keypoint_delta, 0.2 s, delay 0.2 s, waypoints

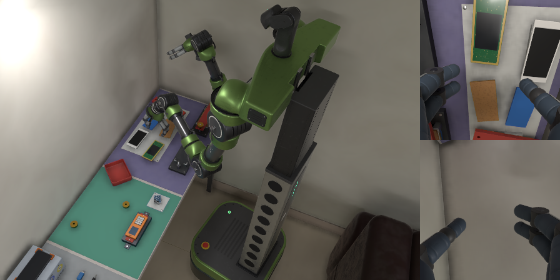R -81 1218 1576, -69 67 27, -49 -16 -85, 58, tips 0 -38 146, 12 37 147, -12 37 147. L -161 1521 1350, 1 100 -1, -90 1 43, 72, tips 0 45 146, 12 -44 147, -12 -44 147. Base. Camera 2445, 5 76 65, 100 -7 0

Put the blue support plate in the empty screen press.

R501501500495498498501500505t500500500i500500501m500500501 L469531604497499505502500496t500500500i500501500m500501500 B500500500
